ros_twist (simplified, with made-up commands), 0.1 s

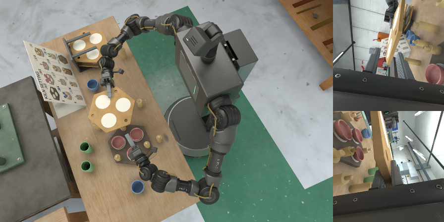R 535 -136 206, 19 98 0, 0 0 100, 12. L 515 127 226, 18 -98 0, 0 0 -100, 36. Base. Camera 420 487 1495, -11 -31 -94, -93 37 -2

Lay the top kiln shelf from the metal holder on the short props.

right_twist: {linear: {x: 0.000, y: 0.000, z: 0.000}, angular: {x: 0.00, y: 0.00, z: 0.00}}
right_gripper: {position: 0.000}
left_twist: {linear: {x: 0.008, y: -0.050, z: -0.026}, angular: {x: 0.00, y: 0.00, z: 0.00}}
left_gripper: {position: 0.036}
cmd_vel: {linear: {x: 0.000, y: 0.000}, angular: {z: 0.00}}
